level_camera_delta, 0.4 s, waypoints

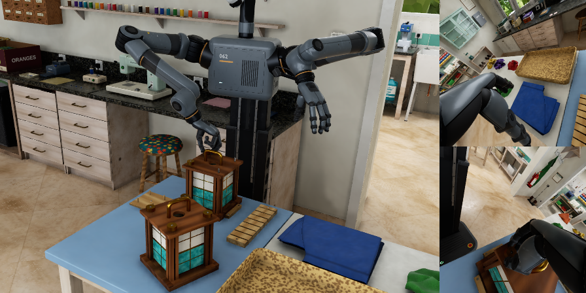R -26 622 1522, -3 100 1, 100 3 -1, 20, tips 17 28 123, 25 66 125, 6 64 124, -13 42 57. L 301 434 1312, -1 100 0, -43 -1 90, 96, tips 17 13 122, 29 -106 123, 6 -107 125, -18 -107 121. Base. Camera 824, 1 37 93, 100 -3 0

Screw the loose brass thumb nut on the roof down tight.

R500500499500451499505t500497501i500502500m500503500r500499500 L500500499t500500500
